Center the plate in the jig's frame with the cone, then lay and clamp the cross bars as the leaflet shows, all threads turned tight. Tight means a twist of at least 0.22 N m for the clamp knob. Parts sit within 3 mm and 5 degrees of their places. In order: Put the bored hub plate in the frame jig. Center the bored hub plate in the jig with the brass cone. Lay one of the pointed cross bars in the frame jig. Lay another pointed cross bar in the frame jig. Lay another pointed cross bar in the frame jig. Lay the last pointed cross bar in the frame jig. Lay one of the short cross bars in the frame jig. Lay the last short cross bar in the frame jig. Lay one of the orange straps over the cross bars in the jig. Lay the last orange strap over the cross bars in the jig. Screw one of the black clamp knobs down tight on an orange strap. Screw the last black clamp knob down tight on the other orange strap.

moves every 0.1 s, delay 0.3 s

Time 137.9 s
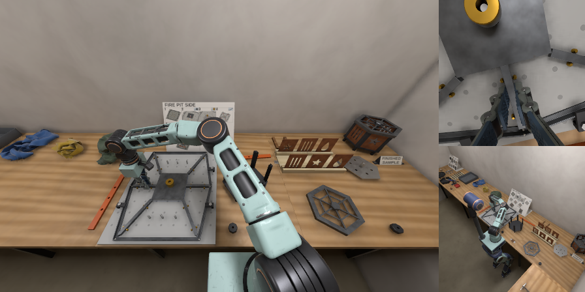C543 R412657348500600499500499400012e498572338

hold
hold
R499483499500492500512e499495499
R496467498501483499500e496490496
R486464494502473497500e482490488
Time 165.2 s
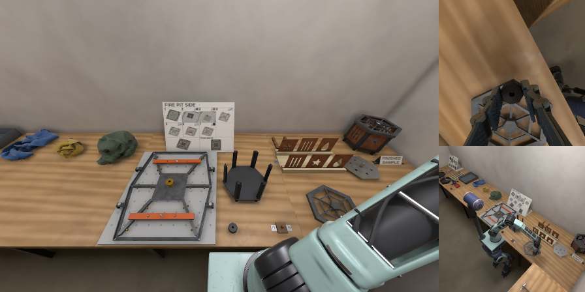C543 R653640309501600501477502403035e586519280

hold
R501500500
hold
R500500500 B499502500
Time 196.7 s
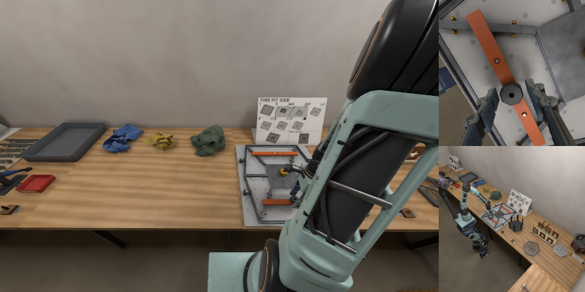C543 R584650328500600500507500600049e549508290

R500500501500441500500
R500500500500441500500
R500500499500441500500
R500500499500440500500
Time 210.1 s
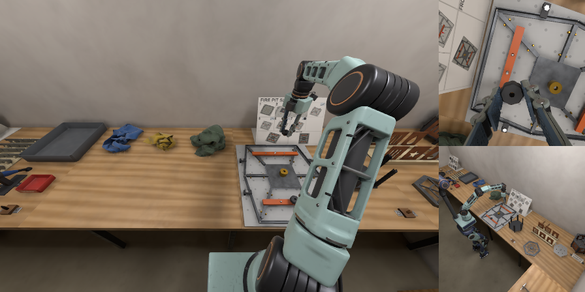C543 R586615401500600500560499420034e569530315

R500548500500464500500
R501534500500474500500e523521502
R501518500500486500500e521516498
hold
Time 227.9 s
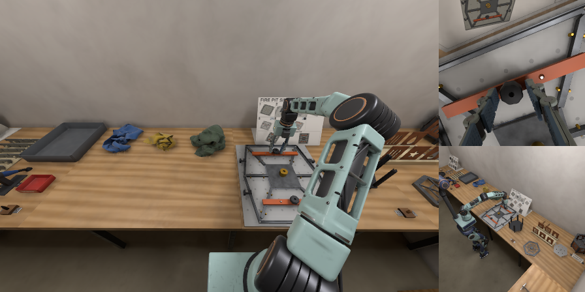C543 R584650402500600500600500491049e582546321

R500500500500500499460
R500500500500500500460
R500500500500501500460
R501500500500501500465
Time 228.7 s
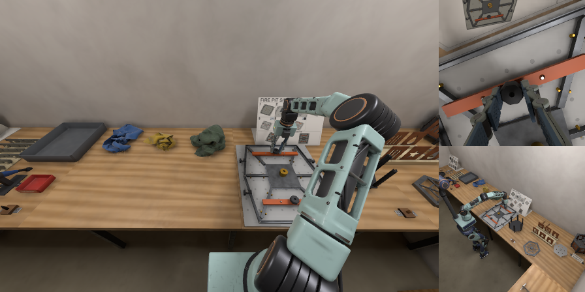C543 R584650402499600500600501490034e582546321

R500500500500558500500e489494503
R500500500500560500500
R500500500500560500500
R500500500500560500500
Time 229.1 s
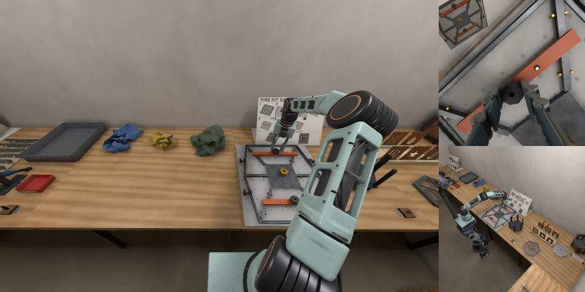C543 R584650402499600500585501447034e580545322

R500500500499561500500
R500500501499560500500
R500500501499561500500
R500500501499561500500
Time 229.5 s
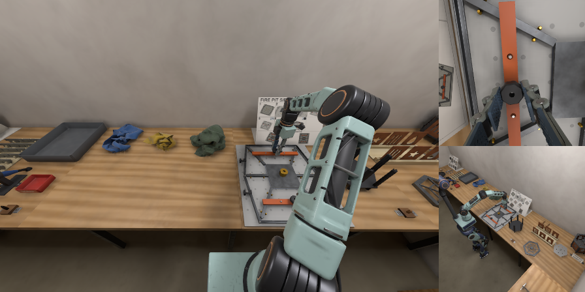C543 R584650402499600500511500401034e574542323

R499500501499561500500
R499500501499560501500
R499500501499561501500
R499500501499560501500
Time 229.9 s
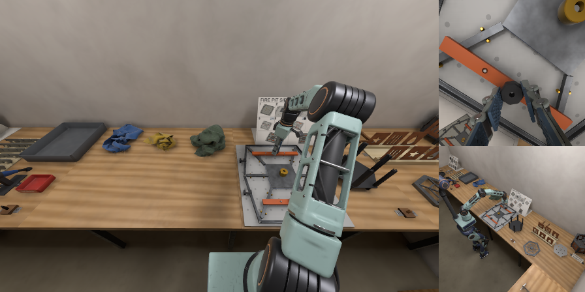C543 R584650402500600501429500429034e567540325

R499500501500559501500
R499500501500561501500
R499500501500560501500
R499500501500560501500
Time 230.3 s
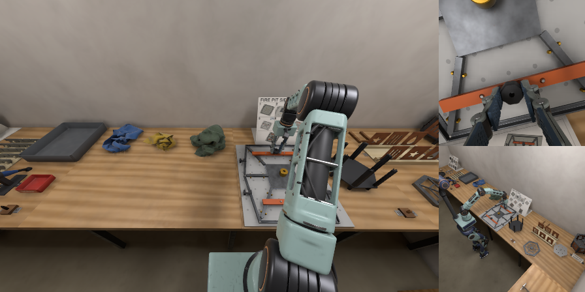C543 R584650402500600500400500500034e560539328

R499500501500559501500
R499500501500560500500
R499500501500560500500
R499500501500561500500
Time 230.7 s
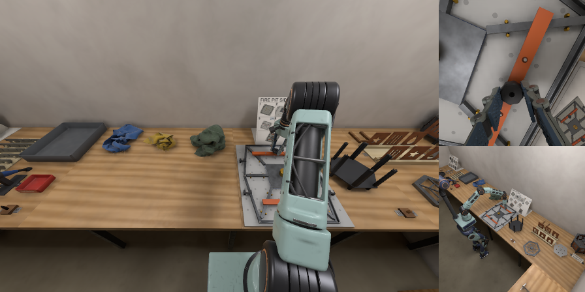C543 R584650402499600500448500585034e554540330

R499500501499560500500
R499500501499560500500
R499500501499560501500
R498500501499560501500
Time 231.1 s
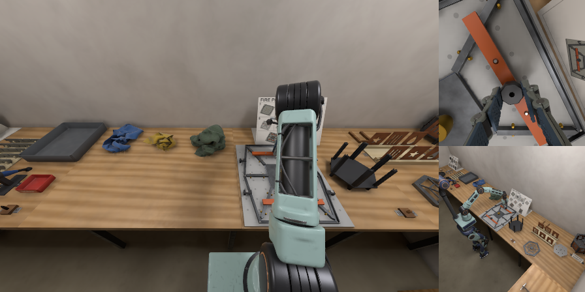C543 R584650402499600500524500597034e547541332

R498500501499561501500
R498500501499560501500
R498500501499560501500
R498500501499556501500
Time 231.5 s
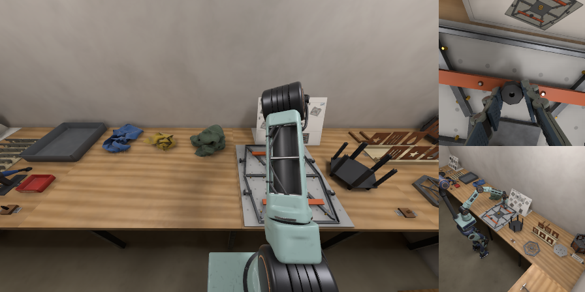C543 R584650402500600501595500532034e541543334

R498500501500535501500
hold
hold
hold
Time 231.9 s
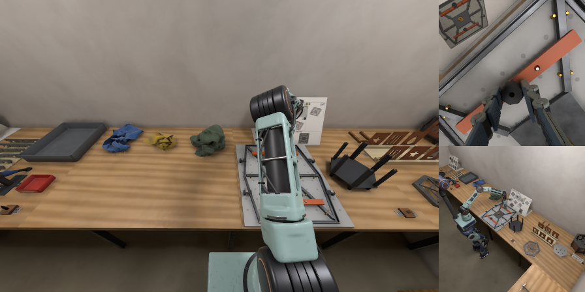C543 R584650402500600500587500451034e536547337

R498500501500499501515
hold
hold
R500501498500500500500
R501501498500487500500
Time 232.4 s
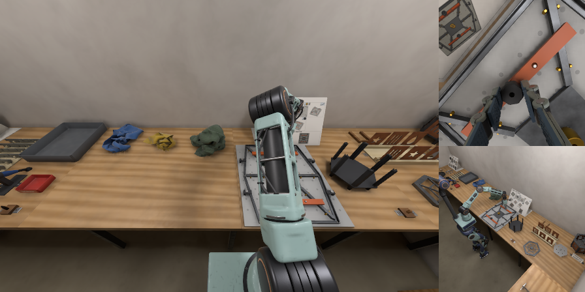C543 R584650402500600500585500447034e535548337

R500500499500463500500
R501500500501447500500
R500500500501442500500
R500500500500440500500
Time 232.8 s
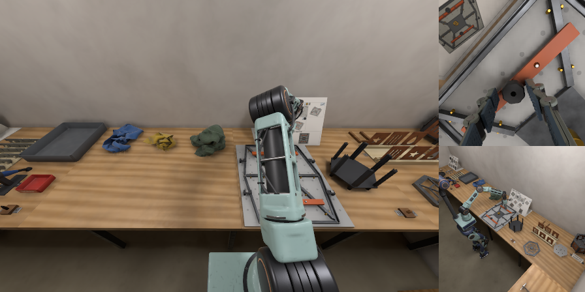C543 R584650403499600500589501454049e536547337

R500500501500440500500
R501499500501440500500
R500500499501441500500
R500500500500441500500
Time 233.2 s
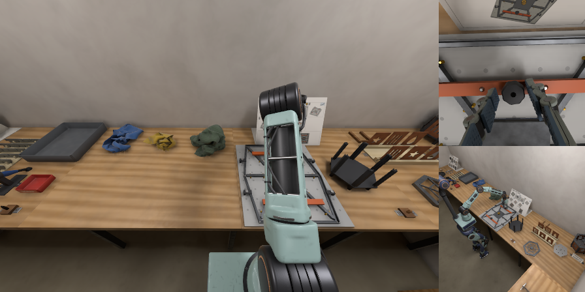C543 R584650402499600500594501534049e541544335

R500500501500441500500
R500500500500441500500
R500500499500442500500
R500500500501441501500
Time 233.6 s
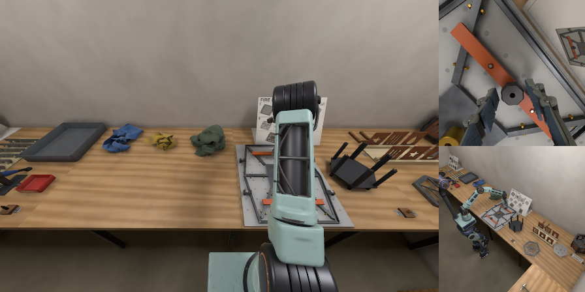C543 R584650403500600500543500590049e547541333

R501500500501442501500
R501499500500442500500
R500500500500442500500
R500500500500441500500
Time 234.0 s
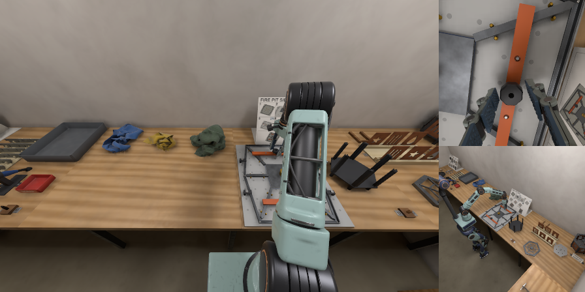C543 R584650403499600500447499585049e554540330

R501500499501441500500
R500500500501442500500
R500500500500441500500
R500501500500440500500
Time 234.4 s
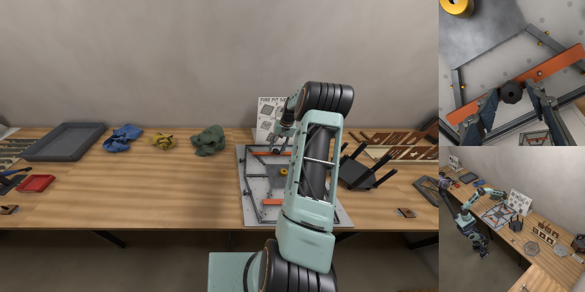C543 R584650403499600500403499524049e560540328

R500501500500441500500
R500500500500442500500
R500499500500441500500
R501500500501441500500
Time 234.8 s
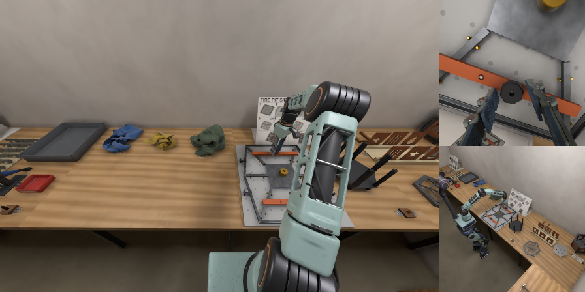C543 R584650402499600500427499431049e566540326

R500501500501441500500
R500500500500440500500
R500500500500442500500
R500500500500455500500
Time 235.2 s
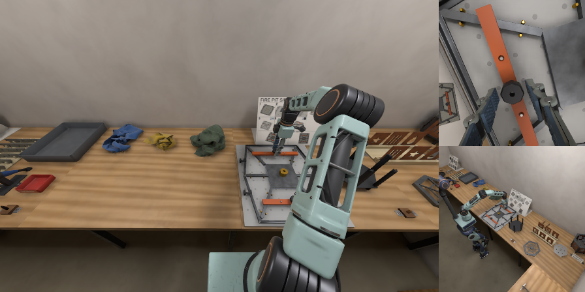C543 R584650403499600500505500400049e573542324

R500500499500478500500
hold
hold
hold
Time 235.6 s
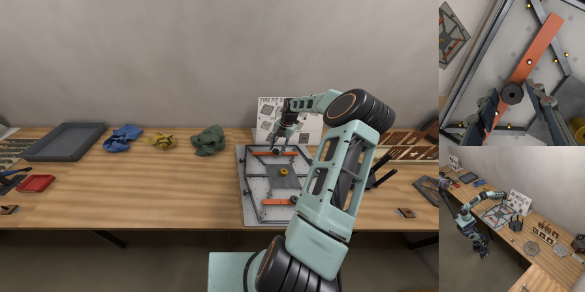C543 R584650403499600500577500436049e578544322

R500500501500500500460
R500500501500500500460
R500501500500500500460
R500500500500500500460
R500500500500500500490
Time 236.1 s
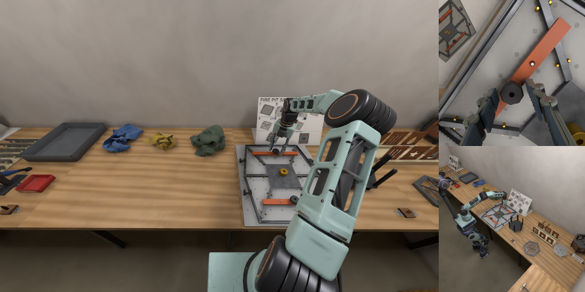C543 R584650403499600500580501440049e578544322

R500500500500500500490
R500500500500513500490
R500500500500536500500
R499500500500552500500
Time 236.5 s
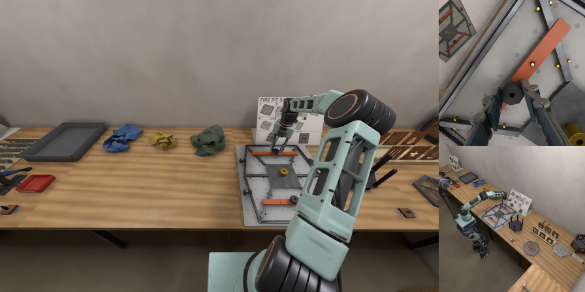C543 R584650403499600500580500440035e578544322

R499500500500557500500
R499500500500558500500
R499500500500558500500
R499500500500558500500
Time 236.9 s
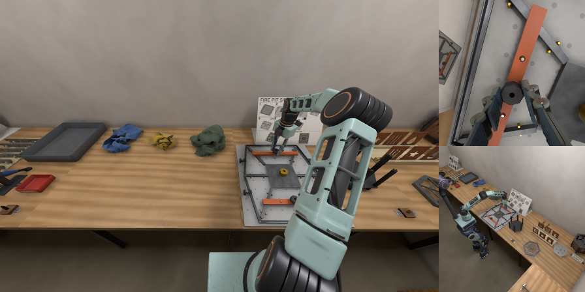C543 R584650403499600500546500411034e575543323

R499500501500559500500
R499500501500558500500
R499500501500558500500
R499500501500557500500
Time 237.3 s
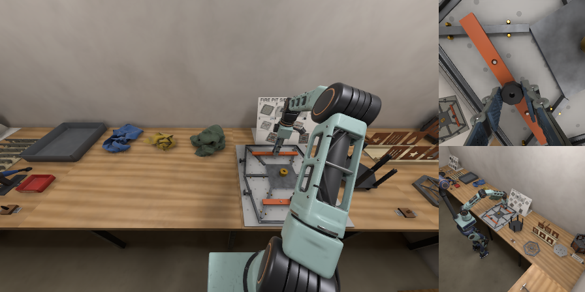C543 R584650402499600500463500407034e569540325

R499500501500557501500
R499500502500558501500
R499500502499557501500
R499500502500557501500
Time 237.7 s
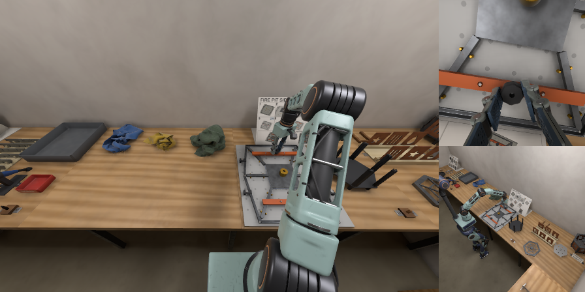C543 R584650402500600500409500458034e562539327

R499500502500558500500
R499500501500557500500
R500500501500557500500
R500500501500557500500
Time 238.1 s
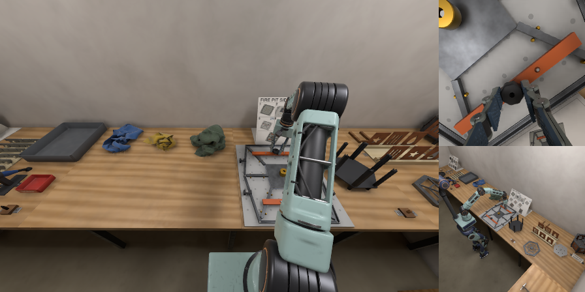C543 R584650402499600500414499550034e556540329

R500500501499557500500
R499500501499557500500
R499500501499557500500
R499500500499557500500
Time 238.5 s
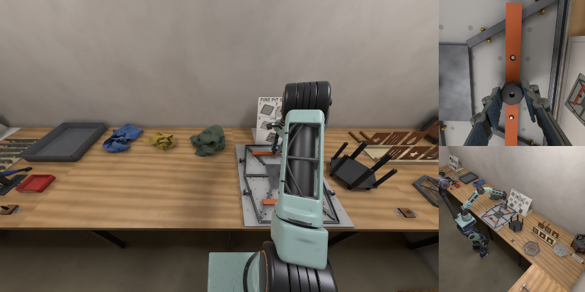C543 R584650402499600500482500598034e550540331

R499500500499557500500
R499500500499558500500
R500501499499559500500
R500501497499546500500
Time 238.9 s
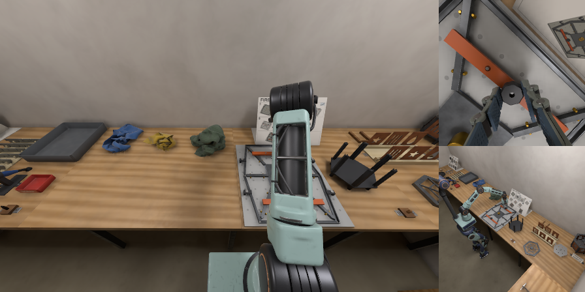C543 R584650403499600501562500579034e544542333

R499501498499524500500
hold
hold
R499501499500501501515
